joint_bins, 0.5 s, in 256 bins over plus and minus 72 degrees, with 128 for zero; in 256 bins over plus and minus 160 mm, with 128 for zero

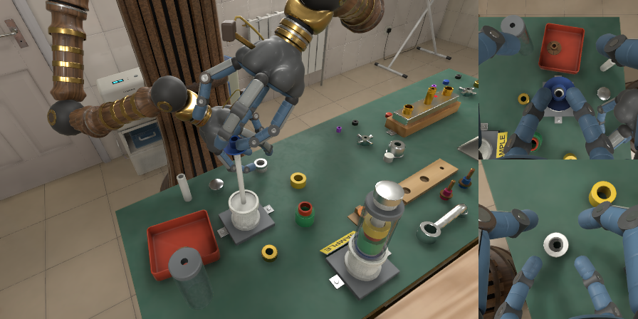R joints 49 33 -89 116 53 -73 111, 559 99 74, 13 66 -74, 61 -64 -47, 70, tips 0 -45 179, 45 0 179, 0 45 179, -45 0 179. L joints 40 62 -69 102 84 -76 108, 722 4 281, 12 -67 -73, -60 -64 48, 75, tips 0 70 179, 70 0 179, 0 -25 181, -26 1 181. Torso joints 397. Base. Camera 1146 -83 601, -73 16 -67, 30 95 -10

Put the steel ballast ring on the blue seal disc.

128 128 128 128 128 128 128 92 128 128 128 128 128 128 128 128 128 128 128 128 129 127 128 128 128 129 126 95 128 128 128 128 128 128 128 128 128 128 128 128 128 128 128 128
